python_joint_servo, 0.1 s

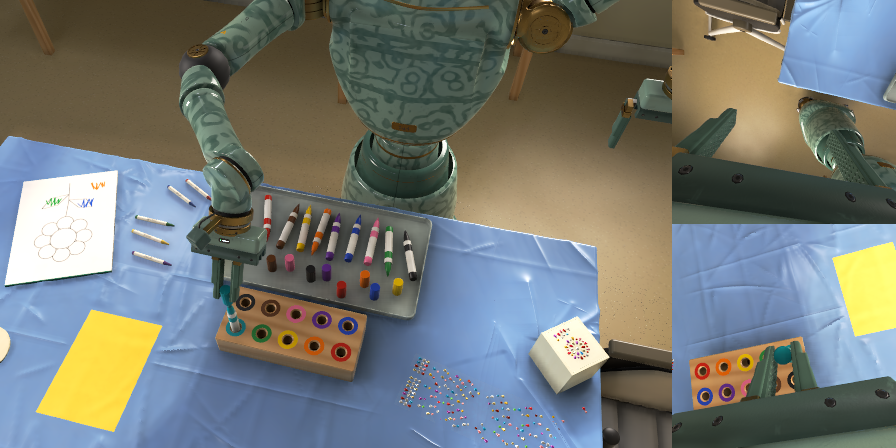R joints 100 28 -81 64 91 -85 63, 744 -216 178, 50 -1 -87, -1 -100 0, 18. L joints 27 135 -13 116 159 -91 37, 363 440 304, 0 0 -100, 0 -100 0, 110. Torso joints 227. Base. Camera 1195 73 1046, -58 -13 -80, -23 97 1
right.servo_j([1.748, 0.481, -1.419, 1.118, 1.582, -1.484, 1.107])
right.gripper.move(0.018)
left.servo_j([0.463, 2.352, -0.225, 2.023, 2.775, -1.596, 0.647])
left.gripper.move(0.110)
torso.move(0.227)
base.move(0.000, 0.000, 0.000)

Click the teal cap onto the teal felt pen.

right.servo_j([1.749, 0.484, -1.419, 1.125, 1.582, -1.486, 1.112])
right.gripper.move(0.000)
